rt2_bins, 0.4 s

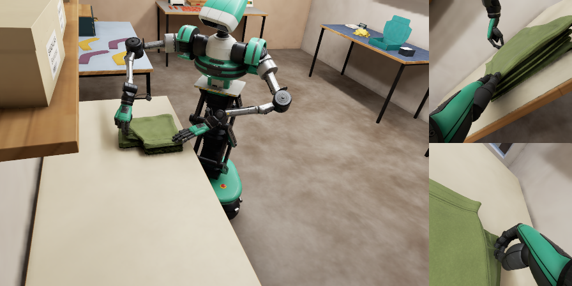R 575 -294 872, 4 -9 -99, 95 31 1, 0, tips 19 44 122, 25 59 126, 8 54 123, -10 43 56, -22 41 51. L 442 8 813, 20 -18 -96, -67 70 -27, 30, tips 55 -104 74, 27 -144 97, 4 -154 102, -18 -144 97, -40 -122 85. Base. Camera 1709 512 1748, -80 -23 -56, -34 94 9

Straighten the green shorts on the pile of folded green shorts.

0 132 124 128 128 128 128 255 128 128 128 128 128 128 128 127 128 128 128 128 128 128 128 128 128 128 128 128 128 216 128 128 128 128 127 127 128 128 128 128 128 128 128 128 128 128 128 128
